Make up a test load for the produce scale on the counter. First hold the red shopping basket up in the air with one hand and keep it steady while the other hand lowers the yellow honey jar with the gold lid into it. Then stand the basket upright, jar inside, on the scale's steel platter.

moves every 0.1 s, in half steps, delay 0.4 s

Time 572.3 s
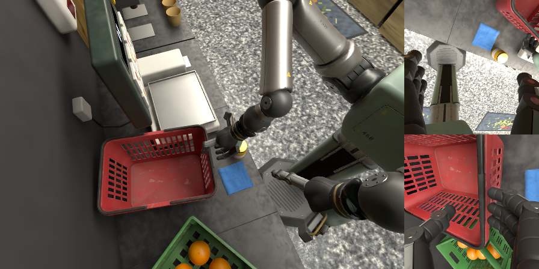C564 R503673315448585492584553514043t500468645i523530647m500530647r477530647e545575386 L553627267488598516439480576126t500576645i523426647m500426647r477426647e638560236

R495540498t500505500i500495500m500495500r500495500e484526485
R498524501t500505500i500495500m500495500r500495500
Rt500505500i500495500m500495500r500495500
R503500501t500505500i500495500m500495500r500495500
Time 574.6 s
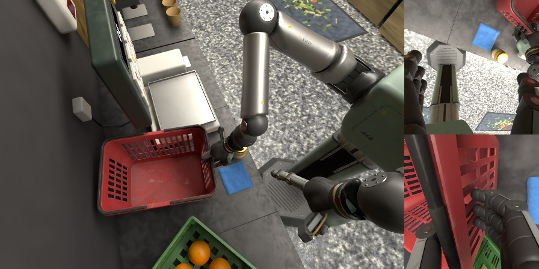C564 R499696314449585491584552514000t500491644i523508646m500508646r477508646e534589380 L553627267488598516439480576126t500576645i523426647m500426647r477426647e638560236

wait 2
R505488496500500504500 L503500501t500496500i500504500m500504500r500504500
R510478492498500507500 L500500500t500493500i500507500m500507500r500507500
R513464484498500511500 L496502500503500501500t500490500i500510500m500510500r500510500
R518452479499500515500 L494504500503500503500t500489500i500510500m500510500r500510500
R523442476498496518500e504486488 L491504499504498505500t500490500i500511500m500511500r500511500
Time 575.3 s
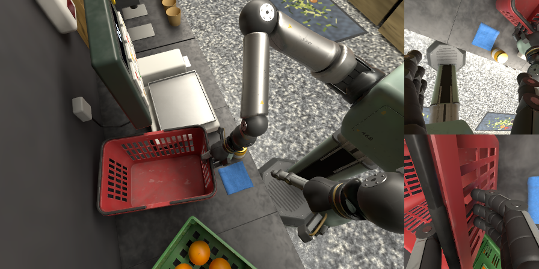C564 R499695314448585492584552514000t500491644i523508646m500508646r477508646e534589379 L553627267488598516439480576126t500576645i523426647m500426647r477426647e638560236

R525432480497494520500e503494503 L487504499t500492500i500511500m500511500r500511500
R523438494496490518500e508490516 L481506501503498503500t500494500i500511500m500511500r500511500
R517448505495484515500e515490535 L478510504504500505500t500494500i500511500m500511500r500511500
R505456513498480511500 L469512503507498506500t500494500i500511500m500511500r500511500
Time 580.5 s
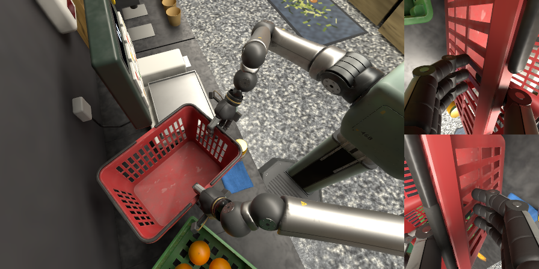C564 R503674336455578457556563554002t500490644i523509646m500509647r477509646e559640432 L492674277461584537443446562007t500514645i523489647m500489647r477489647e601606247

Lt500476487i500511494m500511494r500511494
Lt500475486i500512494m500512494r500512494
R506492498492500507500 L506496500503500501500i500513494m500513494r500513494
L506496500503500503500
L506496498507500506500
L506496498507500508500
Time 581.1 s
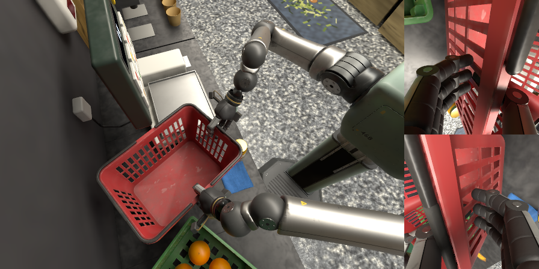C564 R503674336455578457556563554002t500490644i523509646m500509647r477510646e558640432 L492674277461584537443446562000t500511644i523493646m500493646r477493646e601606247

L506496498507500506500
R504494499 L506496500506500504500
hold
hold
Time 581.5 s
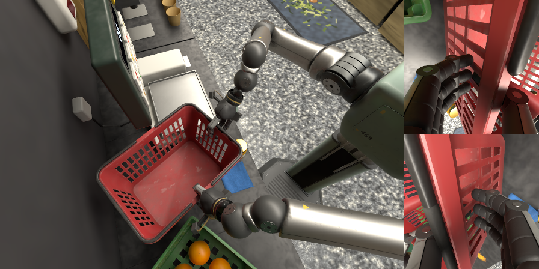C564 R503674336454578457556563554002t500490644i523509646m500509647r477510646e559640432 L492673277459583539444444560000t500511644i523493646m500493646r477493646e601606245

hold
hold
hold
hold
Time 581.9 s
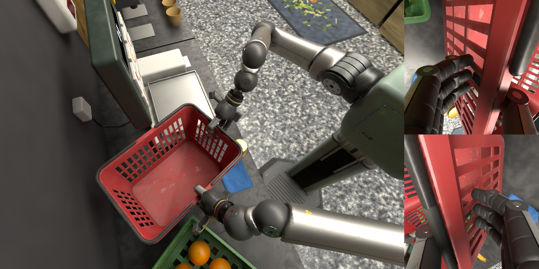C564 R503674336454577457556563554001t500490644i523509646m500509647r477510646e559641432 L492674277458581540444442559000t500511644i523493646m500493646r477493646e602606242

L504494499
hold
L504494500
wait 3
R505496496499500498500t500512494i500492497m500492497r500492497
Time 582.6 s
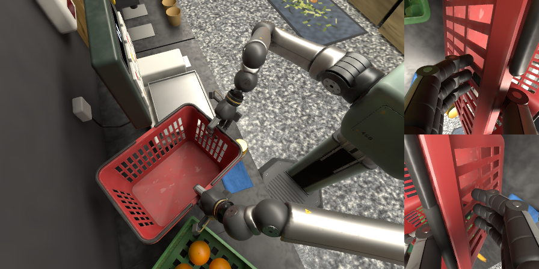C564 R503674336454577457555563554001t500490644i523509646m500509646r477510646e559641432 L492673277458582540444442560000t500511644i523493646m500493646r477493646e602606243

R505494496t500501500i500499500m500499500r500499500
R504492499t500499500i500501500m500501500r500501500e509504507
Ri500501500m500501500r500501500
R506494500t500500499i500501500m500501500r500501500
R506492498t500499499i500501499
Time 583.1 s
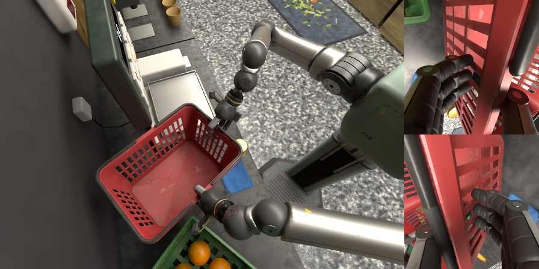C564 R503674336455579458557562555001t500490644i523509646m500509646r477509646e558638432 L492673277458582540444442560000t500511644i523493646m500493646r477493646e602606243

R503490497t500495499i500504499m500504499r500504499 L501494497
R503484497500498500500t500490500i500509499m500509499r500509499 L498494494
R500464496501498497500t500486500i500512500m500513499r500513499 L494496489503500503500
R500442496t500487500i500512500m500513500r500513500 L492494484505500502500
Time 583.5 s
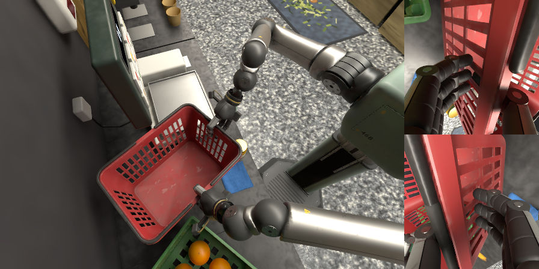C564 R503673336455578457556562554006t500488645i523511647m500512647r477512647e558638432 L492674277459582540444443560001t500511644i523492646m500492646r477493646e602606243

R503418497501500497500t500488500i500511500m500511500r500511500 L492494484
R506408498t500489500i500511500m500510500r500510500 L495494487
R511430500501500497500t500488500i500511500m500510500r500511500 L500494496504500505500
R511460502t500487500i500512500m500511500r500511500 L504494499
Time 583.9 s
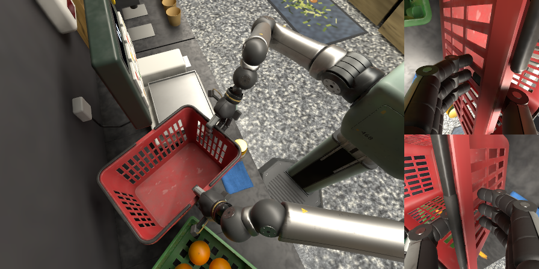C564 R503669335456578456556562554021t500481644i523519646m500519646r477519646e557635432 L491674276460582540443443560001t500511645i523492646m500492646r477492646e601607245

R510474503t500487500i500512500m500512500r500512500 L505494502
R508474504t500487500i500512500m500512500r500512500e505472502 Le503506490
R508474504t500487500i500512500m500512500r500512500 L504494500
R509468507499500498500t500487500i500512500m500512500r500512500 L506494498
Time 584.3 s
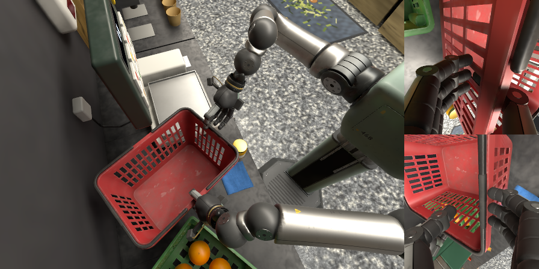C564 R503652335457579457558561555047t500467645i523532646m500532646r477532646e554622429 L489674273461582541443443559001t500511645i523492646m500492646r477492646e599610248

R516466515500500494500t500487500i500512500m500512500r500512500e516468509 L511496500506500504500
R523472521501498491500t500489500i500510500m500510500r500509500e522468513 L514500503
R528484524500498489500t500493500r500506500e523480515 L513502506
R532504522500498487500e521496516 L510500505
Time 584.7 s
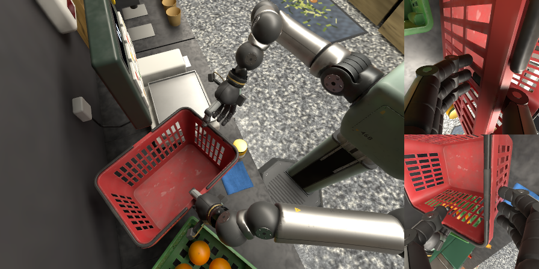C564 R504648335457580457558560555074t500454645i523546647m500545647r477546646e554619429 L489675274461583541443443559001t500511645i523492646m500492646r477492646e600610248

R536520523500496483500e531488521 L508500505
R542538527501494480500e553466527 L507500502
R550554531502494476500e569448530 L506500500
R555568529501494474500e561454522 L506500500504502505500
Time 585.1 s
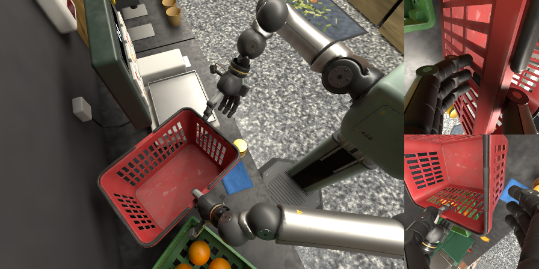C564 R507643340463582457561557555099t500441645i523558647m500558647r477558647e558613432 L491676275461582541443443559001t500511645i523492646m500492646r477492646e600609246

R557580528503494473500e539476513 L506498498
R552590519503494473500e510498503 L506498498504502505500
R545596507503492473500e485508495 L506500500504504505500
R539600496505492473500e461520487 L507500502506506504500
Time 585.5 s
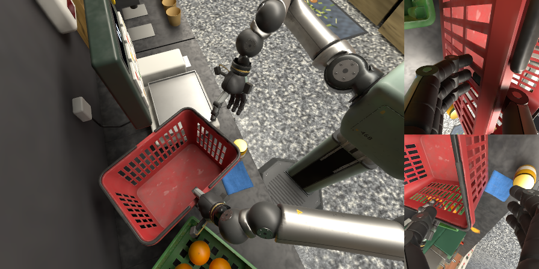C564 R516651346477587456567547558101t500440645i523559647m500559647r477559647e570607438 L491677276461582541443443559001t500511645i523492646m500492646r477492646e600609245

R534600488507494474500e439542480 L510500503506506504500
R532596477508494476500 L511498502504506505500
R531592469511494477500 L513498501504506505500
R529580468511494479500 L511496500
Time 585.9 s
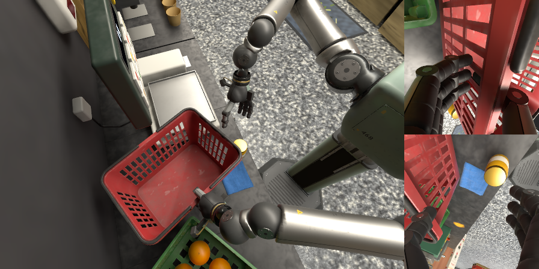C564 R527671350498590457572531562101t500440645i523559647m500559647r477559647e575604440 L492678276462583541444444561001t500511645i523492646m500492646r477492646e600610245

R525562469511496483500 L509496501506504504500
R521542477508496488500 L509496501
R516524486506496493500 L509494501504504505500
R511510494503498497500
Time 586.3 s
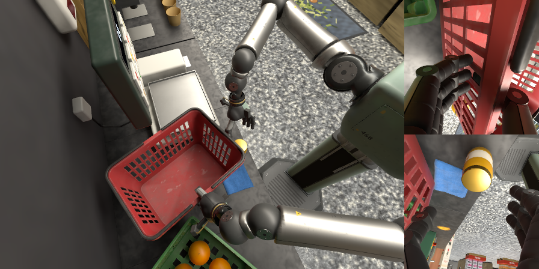C564 R533693345518591463573513567101t500440645i523559647m500559647r477559647e560616434 L494680276464583543447444563001t500511645i523492646m500492646r477492646e601610244

R506502498502500499500
L504494500
hold
hold
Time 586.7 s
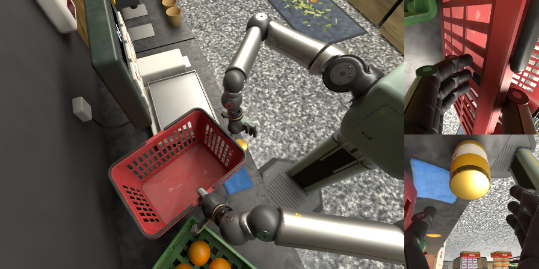C564 R537704340528591470572501570101t500440645i523559647m500559647r477559647e551631427 L494681276465583544448444564001t500511645i523492646m500492646r477492646e601610244

hold
hold
R504498500 L504490500
hold
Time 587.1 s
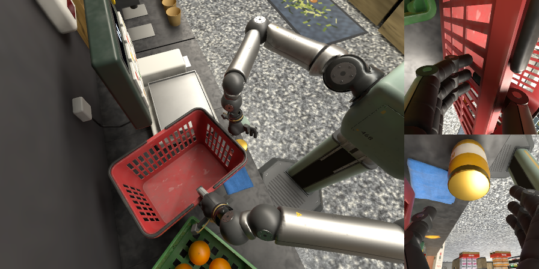C564 R537705340529591470572500570101t500440645i523559647m500559647r477559647e550632426 L495680277465583544448444565001t500511645i523492646m500492646r477492646e601610244

hold
R504498500
hold
R504500500t500505500i500498500m500498500r500497500
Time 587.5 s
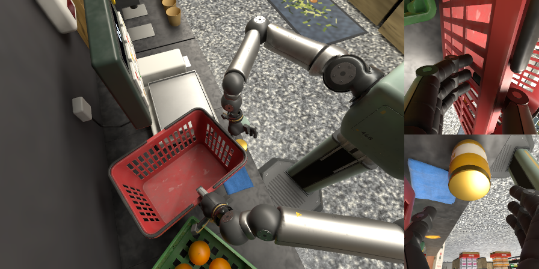C564 R537705340529591470572500570101t500440645i523559647m500559647r477559647e550632426 L494680277465583544448444565001t500511645i523492646m500492646r477492646e601610244

R504504500t500507500i500495500m500495500r500495500
R504514500r500495500
R503526501t500503500i500495500m500495500r500495500
R502538499i500495500m500495500r500495500
R504552499i500495500m500495500r500495500
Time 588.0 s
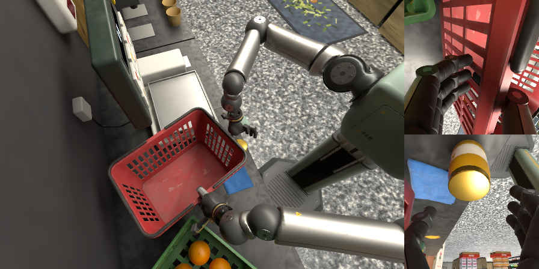C564 R537705340529591470572500570100t500440645i523559647m500558647r477559647e550632426 L494680277465583544448444565001t500511645i523492646m500492646r477492646e601610244

R504556499t500502500i500495500m500495500r500495500
R504548500t500503500i500495500m500495500r500495500
R504538500t500504500i500495500m500495500r500495500
R504526500t500504500i500495500m500495500r500495500
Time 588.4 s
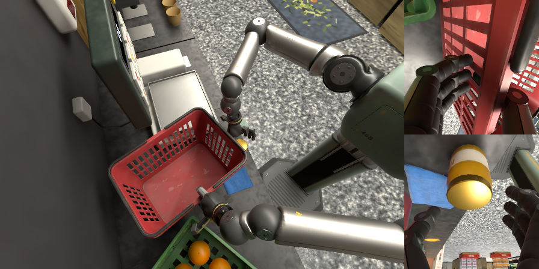C564 R537711340529591471572500570089t500446645i523553647m500553647r477553646e550634425 L494680277465583544448444565001t500511645i523492646m500492646r477492646e601610244

R504512500t500504500i500495500m500495500r500495500
R504504500t500504500i500495500m500495500r500495500
Rt500504500i500495500m500495500r500495500
Rt500504500i500495500m500495500r500495500
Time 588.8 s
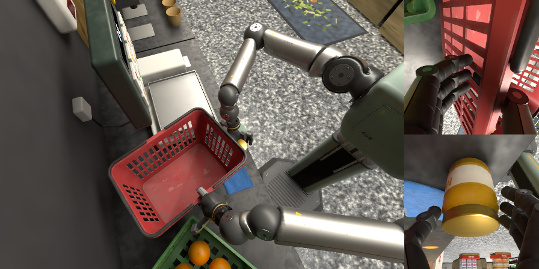C564 R537722340529591470572500570082t500448645i523547647m500547647r477547646e549638424 L494680277465583544448444565001t500511645i523492646m500492646r477492646e601610244

Rt500504500i500495500m500495500r500495500
Rt500504500i500495500m500501500r500495500
Rt500499500i500495500m500501500r500495500
Ri500501500r500495500
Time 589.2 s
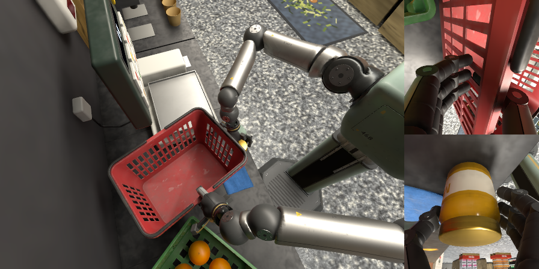C564 R537724340529591470572500570072t500451645i523542647m500542647r477541646e549639424 L494680277465583544448444565001t500511645i523492646m500492646r477492646e601610244

Ri500501500r500495500
Rr500495500
Rr500495500
Rt500502500i500499500m500499500r500499500
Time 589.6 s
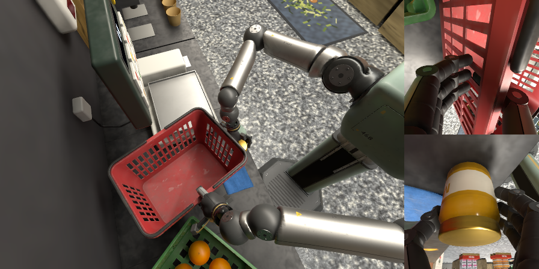C564 R537724340529591470572500570071t500453645i523538647m500541647r477536646e549639424 L494680277465583544448444565001t500511645i523492646m500492646r477492646e601610244

Rt500513499i500494499m500494499r500495499
R502494499t500524497i500488499m500488499r500490498
R502488499t500530495i500485498m500485498r500486497 L503492497507500506500
R504474499r500485496
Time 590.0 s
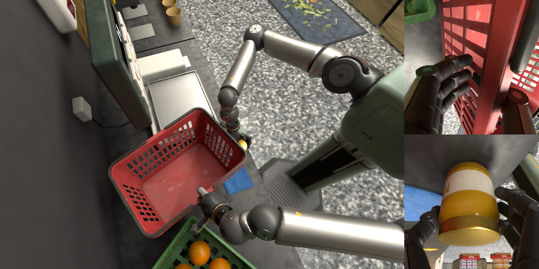C564 R537724340529591470572500570072t500452645i523539647m500541647r477531647e549639424 L494680277465583544448444565001t500511645i523492646m500492646r477492646e601610244

R504454500t500529494i500483497m500483497r500483496 L505492496507502506500
R506434500 L507492495507504506500
R511416496 L506492493507506508500
R518406491500498500500m500483498r500484496 L506494493507506508500
R529404485500496500500 L508496493507506506500
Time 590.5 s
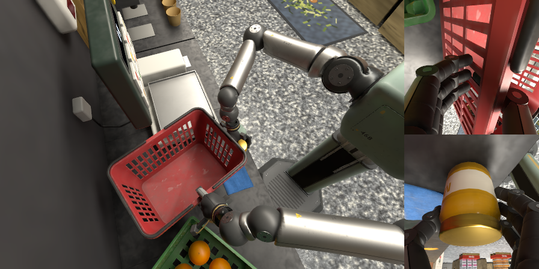C564 R537722340529591470572500570067t500456645i523538647m500540646r477531646e549638424 L494680276465582544449443564001t500511645i523492646m500492646r477492646e601610244

R536412482500494500500 L508498493506506504500
R536432482e490496491
R532452484500496500500e488488492 L508496499506504504500
R529456487500496500500e490486491 L508496499
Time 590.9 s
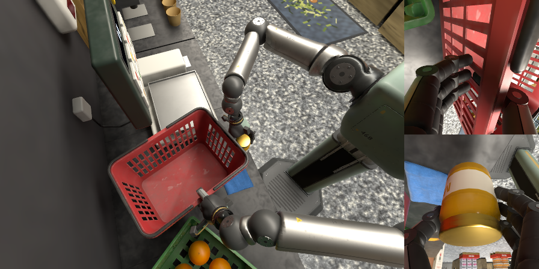C564 R539706339529591471571500570066t500456645i523537647m500540646r477530646e550633426 L494680276465581547452441565001t500511645i523492646m500492646r477492646e601611242

R529456487500496500500e490482489 L508496499506504504500e500512494
R527458486e490480489 L508494499e497518497
R522456483500496500500e489478487 L509494501504504505500e497514499
R520456484e487476488 L510496503504504505500
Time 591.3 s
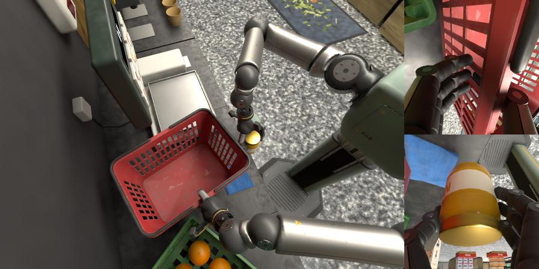C564 R545692336530591472569500572066t500456645i523537647m500540647r477530646e549630424 L495681275467581549455441567001t500511645i523492646m500492646r477492646e601612242

R520458486e490480489 L510496503506504504500
R520456486498498501500e491480488 L510494503506504504500
R520442480498496501500e487470481 L514494503506506504500
R522428473501496502500e480458469 L519496506506510504500
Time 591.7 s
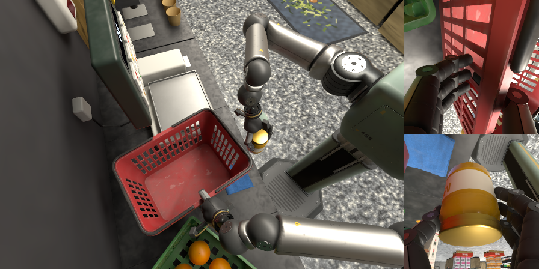C564 R551684333531591472567500574066t500456645i523537647m500539647r477530646e547626422 L496681275468581549457441568001t500511645i523492646m500492646r477492646e601612243

R519416465501496502500e477450462 L524496506505512502500
R513408459500496500500e480438456 L529492504505512502500
R506404457500496500500e483430455 L533490503506514504500
R499402458500496500500e490428455 L537490501506514504500
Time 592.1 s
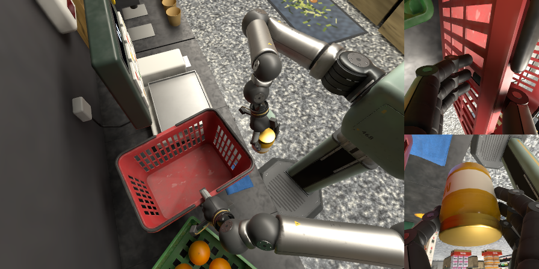C564 R554674329531591472566500575066t500456645i523537647m500539647r477530646e545620420 L497682276469581551459441570001t500511645i523492646m500492646r477492646e601612242

R488402457e498420454 L542482499506516504500
R478410457498498501500e504420454 L551474500507518502500
R462418454e511418449 L561462497507522502500
R446430458e515418443 L567452490505522502500
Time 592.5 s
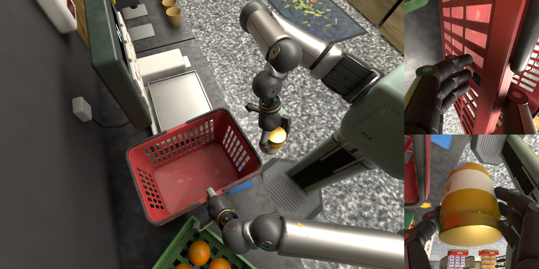C564 R556656321532591474564500577066t500456645i523537647m500539647r477530646e541607411 L502682277475581553466441573001t500511645i523492646m500492646r477492646e602610239

R435438462501500502500e521420441 L572446482505520502500
R432446467e526422439 L573444473507520502500
R440456475501502502500e530430444 L567446469507516502500
R453466481e529444451 L558452472507512502500
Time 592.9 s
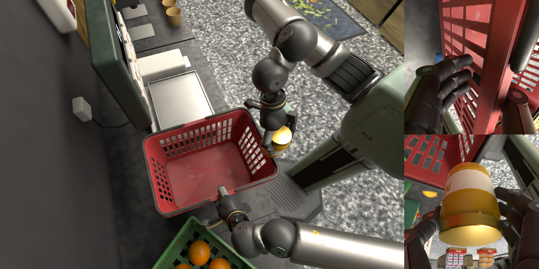C564 R550637312533591474562500578066t500456645i523537647m500539647r477530646e542590401 L512678277482581556476441577001t500511645i523492646m500492646r477492646e607604233

R470474488e522462462 L544466481507508502500
R485482493e516476473 L530478489506506500500
R495488498e508486482 L517484494
Re503494490 L508492497
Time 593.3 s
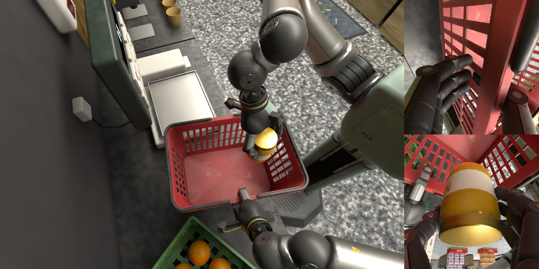C564 R535626304533591474562500578066t500456645i523537647m500539647r477530646e547573389 L527667272490581558487441580001t500511645i523492646m500492646r477492646e616593224

R504496500500502500500
L504494499509500501500
L506494498510500503500
L506494498510500503500
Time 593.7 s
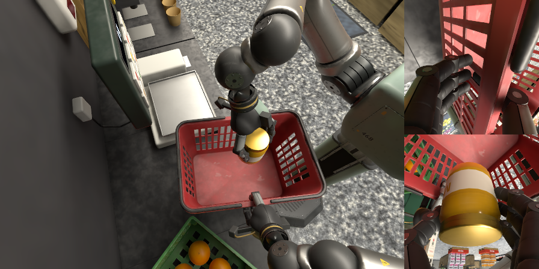C564 R530622302532591474562500578066t500456645i523537647m500539647r477530646e551567384 L533662269493581559491441580001t500511645i523492646m500492646r477492646e621589221

hold
hold
hold
hold
